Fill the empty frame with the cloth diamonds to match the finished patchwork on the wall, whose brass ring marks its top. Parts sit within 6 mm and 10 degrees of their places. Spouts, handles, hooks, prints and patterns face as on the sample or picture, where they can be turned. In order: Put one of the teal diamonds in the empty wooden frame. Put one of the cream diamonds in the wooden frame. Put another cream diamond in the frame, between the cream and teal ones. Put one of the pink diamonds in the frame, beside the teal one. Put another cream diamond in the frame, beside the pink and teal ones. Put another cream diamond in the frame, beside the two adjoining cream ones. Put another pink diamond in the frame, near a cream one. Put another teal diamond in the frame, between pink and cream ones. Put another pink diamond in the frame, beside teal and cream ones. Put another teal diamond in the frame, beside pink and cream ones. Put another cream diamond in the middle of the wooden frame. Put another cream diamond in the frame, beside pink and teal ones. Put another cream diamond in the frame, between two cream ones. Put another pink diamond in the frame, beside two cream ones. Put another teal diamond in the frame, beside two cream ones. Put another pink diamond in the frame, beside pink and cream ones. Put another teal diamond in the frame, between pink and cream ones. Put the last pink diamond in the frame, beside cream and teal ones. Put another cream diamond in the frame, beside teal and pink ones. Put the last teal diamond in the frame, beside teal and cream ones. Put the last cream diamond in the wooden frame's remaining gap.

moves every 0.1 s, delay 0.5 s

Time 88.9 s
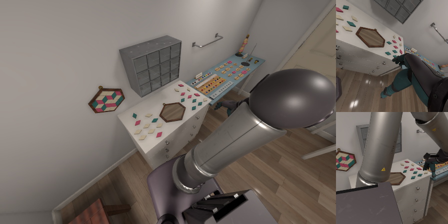C551 R588637353500600500459500591096t515488623i521606624m504606625r487607622l472604602e553532280

hold
Rm500498500
Ri498500500m500481499r500489501l500498501
Ri496500500m500456485r500458494l502476507
Ri495500500m502444462r502436467l506446496
Rm502458456r503448447l507438468
Ri498500500m502481468r502475456l504461454
Rl502488462
Rm500499494l500500484
Rm500500495r500501495l501500495
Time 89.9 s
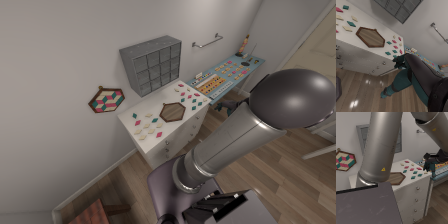C551 R588637353500600500459500591081t515488623i517606624m504562610r488564614l474578609e553532280

B500497501
B500490504
R500500500l500501499 B500480509
B500469514
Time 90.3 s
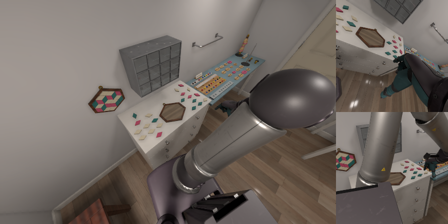C551 R588637353500600500459500591072t515488623i516605624m506543578r490539571l479539562e553532280

B501459518
B501451522
B501445525
R501500500 B501440527
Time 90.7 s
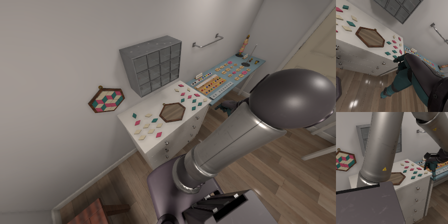C551 R588637353500600500459500591072t515488623i516605624m506543574r490540567l479539560e554532281

B502435528
B502432530
B502431531
B502432531
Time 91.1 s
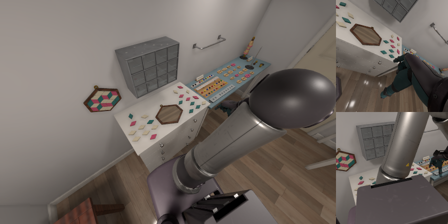C551 R588637353500600500459500591072t515488623i516605624m506543574r490540566l479539560e553532280

B502434529
B502438528
B501443526
B501449523
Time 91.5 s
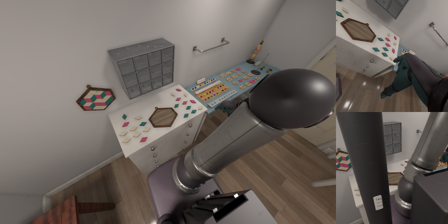C551 R588637353500600500459500591072t515488623i516605624m506543574r490540566l479539560e553532280

B501457519
B501466515
B500475511
B500485507
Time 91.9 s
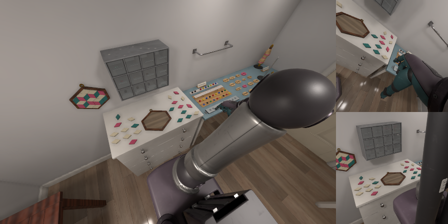C551 R587637353500600500459500591072t515488623i516605624m506543574r490540566l479539560e552532280

hold
hold
R494501502500502500500t500502501i500498501 B500500500
R491504505500504500500t500512501i499489501
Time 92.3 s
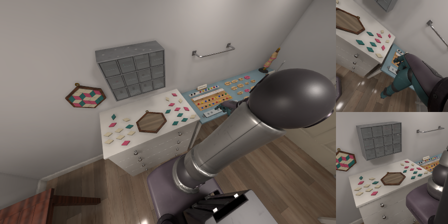C551 R587637353500600500459500591072t515488623i516605624m506543574r490540566l479539560e552532280

R485510510500507500500i499489501
R477515513500509500500t500513501i500487498
R470521516500510500500i500487489
R466526519500510500500t500504498i501486483
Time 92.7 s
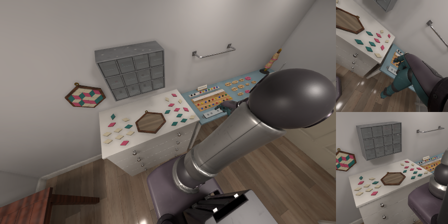C551 R587637353500600500459500591071t515488623i516605624m506543574r490540566l479539560e553532280

R465531520500511500500t500506493i501489485
R464533521500511500500t500510486i500497493
R464536520500510499500t500510483i500498498
R464538521501510499500t500507490
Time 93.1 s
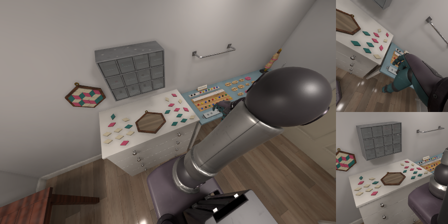C551 R580642357500600500468500595048t515503625i515587622m506543574r490540566l479539560e551532282

R464540520500510499500t500499505i501496499m500500498r500500498l500500499
R465541518500510500500t500498503i500499500m501500500r500500499l501500500e578547508
R465541518500510500500t500501498i500499500e587565510
R466539521501511500500t500505493i500498499m500500499r500500499l500500499e580576519
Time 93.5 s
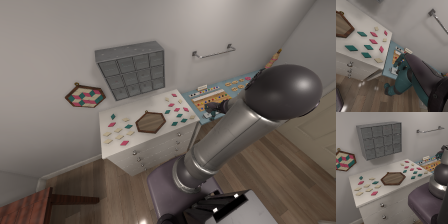C551 R568653365500600499481500598032t516513612i516578608m506543574r490540566l479539560e555534287

R466540522502511500500i500498499m500500497r500500497l500500497
R465543522501511499500t500498500i500501500m499500501r500500501l500500501
R467542519501510499500t500500499i499503501m500500502
R470538516501509499500r500500502l500500502e508555546
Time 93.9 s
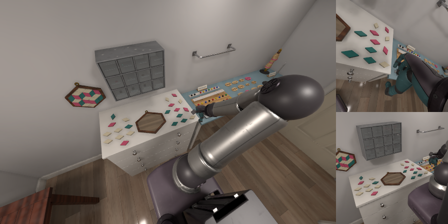C551 R555668371500600498492502600030t516514612i516575607m507543574r490540565l479539559e577548292

R478529511501508499500t500501498i500501500e502542535
R485520507500506500500e499529524
R492511504
R497504501500502500500
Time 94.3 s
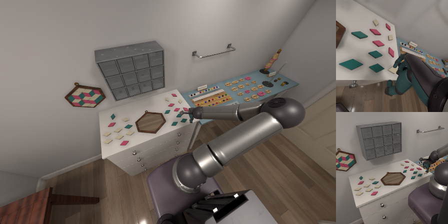C551 R543683379500600499505501600028t516516608i516575607m506543574r490540565l479539559e593573306

hold
hold
hold
hold
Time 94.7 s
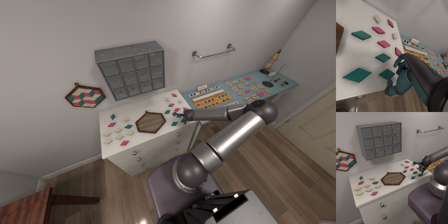C551 R537691382500600499513501599027t516517607i516576607m506544574r490540566l478539560e593585315

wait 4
R500504498500499500500
R500509498t500502500i500498500
R500512498500499500500m500500499
R500510499t501503500i501496500m499500500
R500506499t501507500i500497500m499500500
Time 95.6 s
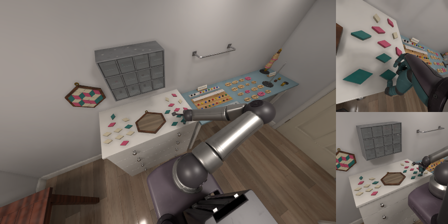C551 R537692383500600500514500599027t516517606i516576607m506544574r490540566l478539560e593585316

R500503499t500503500m500500499r500501499l501500499
Rt500502500i500496501m501500500r500501500l501500500
Rt501506500i501495501
Rt501503500m500500501r500500501
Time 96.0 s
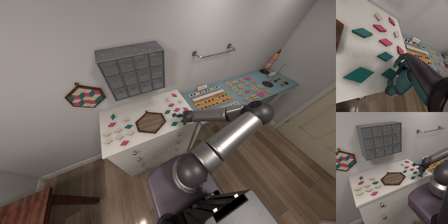C551 R537695382500600499513501599025t516519606i516574607m506544574r490540566l478539560e594588317

Rt500501500i500498500
Rt500499499i500497498m500500499r500500499l500500499
R500499499t500501499i500496498m500500497r500500497l500500497
R499493499500499500500t500503499i501495499
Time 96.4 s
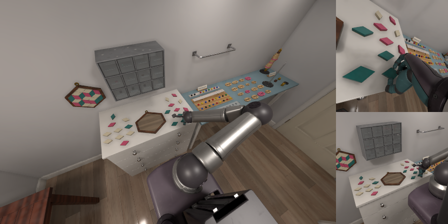C551 R537696382500600500513500599018t517524607i517569608m507543574r490541566l479539559e594589317

R497486499500497500500i500496499m500500497r500500497e499489495
R487481499500493500500m500500497r500500497l500500498
R476480498501489500500m500500497l500500498
R461482496500485500500m500500497r500501497l500501498
R451484496500482500500e481487516
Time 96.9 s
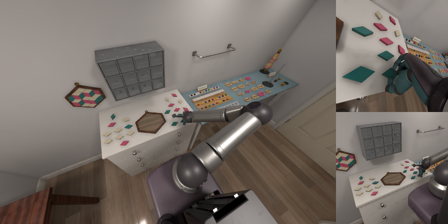C551 R537696382500600500513500599017t517524607i517568608m506544572r490540564l479539558e594588317

R442486495500481500500e478491522
R438488495500481500500e476495525
R437492494500481500500e473496528
R436495495500481501500e470500530
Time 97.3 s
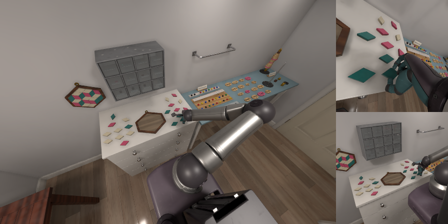C551 R532690382500600500503500600017t517524607i517568608m506544569r490540561l479539555e591582317

R436497495500481501500e468502530
R436498495500481500500e466504530
R437499495500481500500
R437499494501481500500
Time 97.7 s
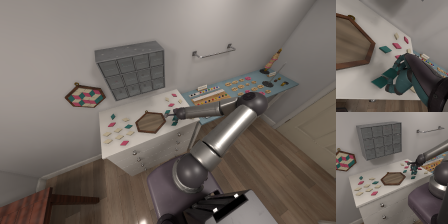C551 R513685381501600500481500598017t517524607i517568608m506544567r490541560l478540554e583580326

R437499494501481501500e459504525
R437499494500481501500e457504523
R437500495500481501500e455503521
R438501495500481500500e453504519
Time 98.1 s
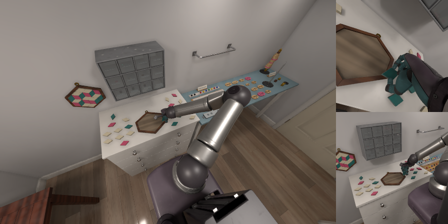C551 R490685379501600500459501591017t517524607i517568608m506544567r490541560l478540554e571580336

R443505495500482500500e456506517
R451508495500483500500e460509514
R464509497500486501500e470508510
R476507498501490501500
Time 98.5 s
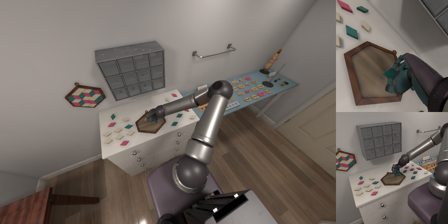C551 R468685378500600500439500579017t517524607i517568608m506544567r490541560l478540554e556581345

R488504498
hold
R499500499500499500500
hold
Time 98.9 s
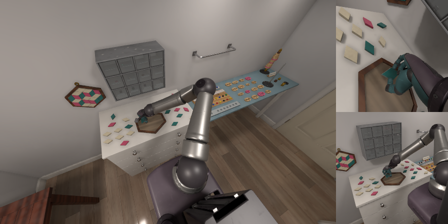C551 R449687376501600500423501564017t517524607i517568608m506544567r490541560l478540554e541583350

hold
R501499500
hold
hold
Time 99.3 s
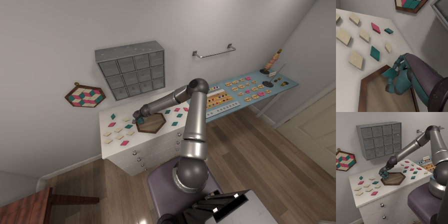C551 R444688376500600500419500559017t517524607i517568608m506544567r490541560l478540554e539584351

R501503500
R501506501
R501508501
R500508501
R500508499
R500508499t500502498i501497499m500500499l500500499
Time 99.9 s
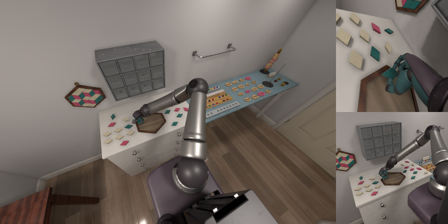C551 R444688376500600500419500558017t517524607i517568608m506544567r490541560l478540554e538584351

R501506499t500501500i500499500l500500499
Rt500499500i500501500m500500501l500500501
Rt499496500i499503500m500500501l500500501
Rt499494500i499506500
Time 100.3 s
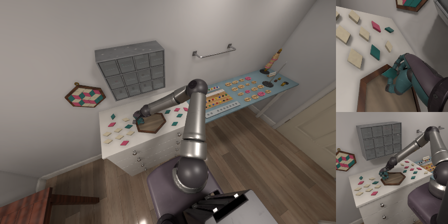C551 R444691377500600500419500558017t517524607i517568608m506544567r490541560l478540554e538586352

Rt499496500i499506500m500500503r500500502l500500502
Ri500504499m500500505r500498503l501499503
Rt500500499m500500505r500498503
Rt500499499i500502499m500500504r500499503l501499503
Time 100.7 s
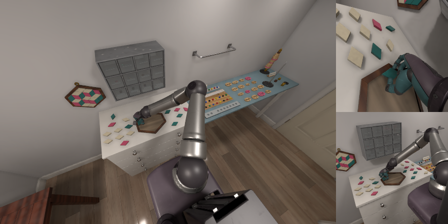C551 R444693376500600500419500558018t517523607i517568608m506544567r490541559l478540554e538588352

R500493499l500500502
R498486498500501500500r500500502l500500502e499490497
R490481494r500500502e494488497
R481480490e487490498
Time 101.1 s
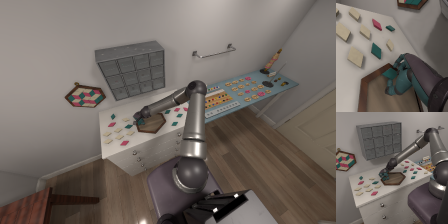C551 R444693376500600500419500558025t516519607i516575608m506543571r490540562l478540557e538588352

R469483484500501500500r500501501e477495501
R460487481e469498502
R453492477500502500500e462505504
R449497476e457510504
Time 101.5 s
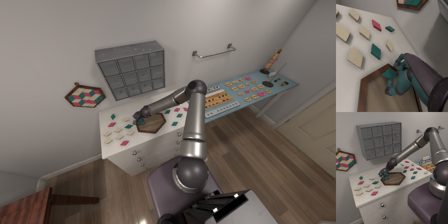C551 R444691376500600500419500559027t516518606i516576607m506543574r490540565l479539559e538585351

R448504475e455517504
R449511476500501501500
R454514477500502501500
R461514481
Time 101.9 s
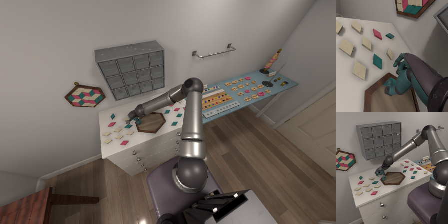C551 R433685371500600500420500560027t516518606i516576607m506543574r490540566l479539560e528585352

R471511485
R481508490
R490504495
hold
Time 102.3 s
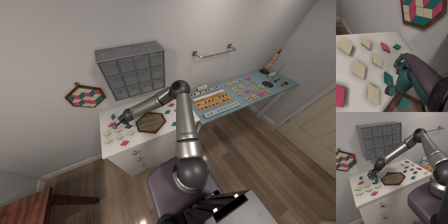C551 R415687363500600500421500561027t516518606i516576607m506543574r490540566l479539560e512591353

hold
hold
hold
hold
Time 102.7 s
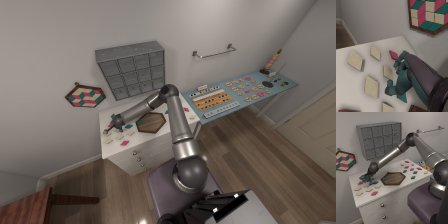C551 R405691358500600500422500562027t516518606i516576607m506543574r490540566l479539560e504594352

R502498500
R503498500
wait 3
R500504501
R500509503500499500500t500502500i500498500
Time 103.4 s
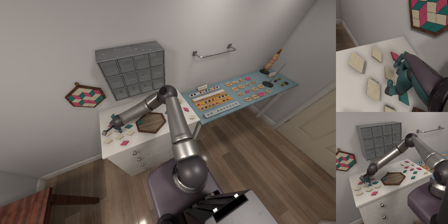C551 R404692358500600500422500562027t516518606i516576607m506543574r490540566l479539560e504594352

R500511502l500500499
R500510501t501503500i501496500l501500500e499511502
Rt502508501i501494501
R501503500t500502500i500498500m500500499r500500499l500500499
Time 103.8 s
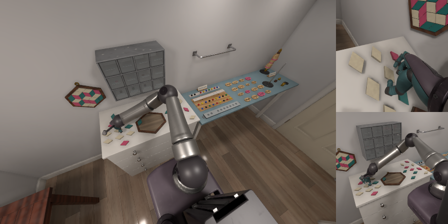C551 R404692358500600500422500562027t516518606i516576607m506543574r490540566l479539560e504594352

Rt500501500i500496500m500500501r499500500l499500500
Rt500505500i500495500l500500501
Rt501503500m500500501r500500501l500500501
Rt500501500i500498500
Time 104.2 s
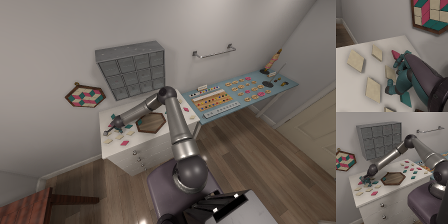C551 R404696359500600500421500561021t517522606i517572607m506543574r490540566l479539559e503598352

Rt500500499i500498499m500500499r500500499l500500499
R501499499t500501498i501497498m500500497r500500497l501500497
R502493500t500503499i500496499
R504486501m500500497r500500497
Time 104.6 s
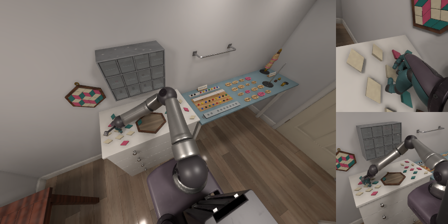C551 R404696359500600500421500561017t517524607i517569608m506543575r490540566l479539560e503598352

R511480506i501496499m500500497r500500497l500500498
R519479512m500500497l500500498
R531481520500499500500m500500497r500501497l500500498e530483502
R539484526e537483502
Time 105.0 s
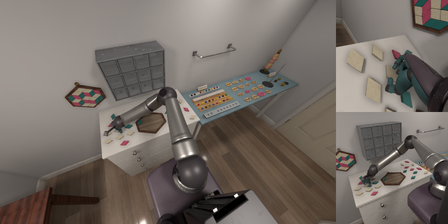C551 R404695359500600500421500561017t517524607i517568608m506543572r490540564l479539558e503598352

R546487530m500501498l500501499e543486502
R549489531e543486500
R550492533500499500500e543487498
R550495533e540488496
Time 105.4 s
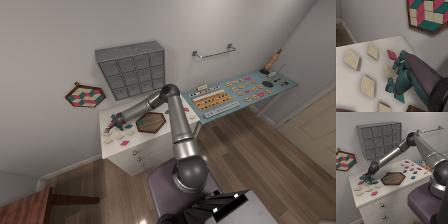C551 R409689363500600500421500561017t517524607i518568608m506543569r490540561l479539555e509592352

R550497534e539493496
R551498533
R550499533500499500500
R550500533
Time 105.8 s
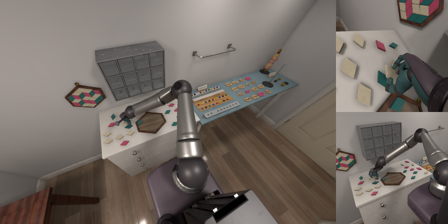C551 R425685374500600500420500561017t517524607i518568608m506544567r490541560l478540554e524587353

R545505530
R539509525
R528510518
R520508512
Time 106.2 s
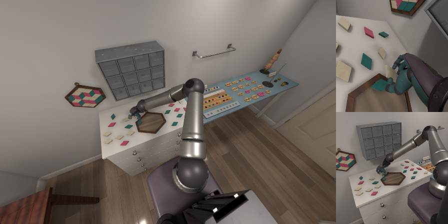C551 R442685385500600500420500560017t517524607i518568608m506544567r490541560l478540554e537584351

hold
R505502502
R501500500
hold
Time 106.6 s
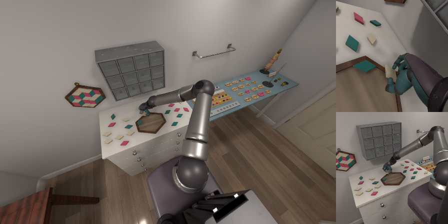C551 R456687395500600500420500559017t517524607i518568608m506544567r490541560l478540554e547587350

hold
hold
hold
hold
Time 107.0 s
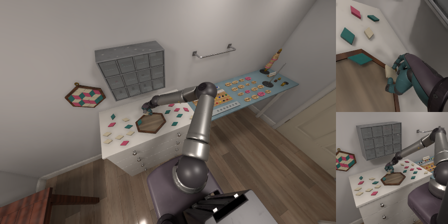C551 R459689397500600500419500559017t517524607i518568608m506544567r490541560l478540554e550589350

R499500498
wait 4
R501502499
R502506499
R502508499
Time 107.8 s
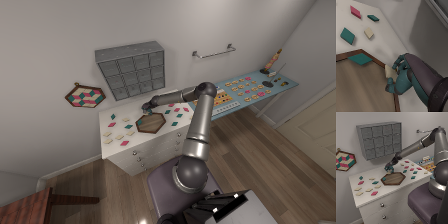C551 R459689397500600500420500559017t517524607i518568608m506544567r490541560l478540554e549589350

R501508499
R500507499
R500508499i500497499l500500499
R500506499t500501500i500499500l500500499
R500504499t500499500i500501500l500500501
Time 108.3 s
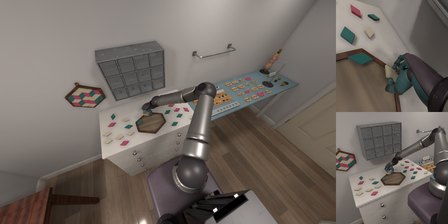C551 R459691397500600500420500559017t517524607i518568608m506544567r490541560l478540554e549589350

R500501499t500496500i500503500l500500501
Rt499494500i499506500
Rt499496500i499506500m500499503r500500502l500500502
Rm500499505l501499503
